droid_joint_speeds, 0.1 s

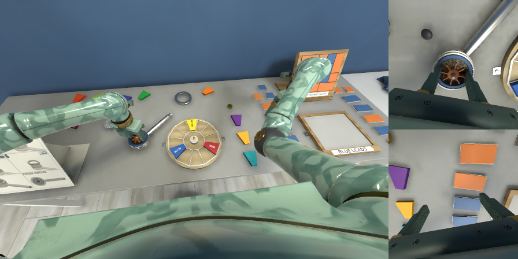R joints 45 1 40 85 88 155 52, 472 -451 921, 1 0 -100, 29 -96 1, 110. L joints 74 45 -93 103 97 -90 65, 438 216 874, 0 0 -100, -37 -93 0, 51. Torso joints 372. Base. Camera 123 -9 1394, 52 -7 -85, -12 -99 0

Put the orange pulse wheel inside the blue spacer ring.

[0.00, 0.00, 0.00, 0.00, 0.01, 0.00, 0.00, 0.00, -0.01, -0.01, 0.00, -0.01, -0.01, 0.01, 0.00, 0.56, 0.000, 0.000, 0.000, 0.00]
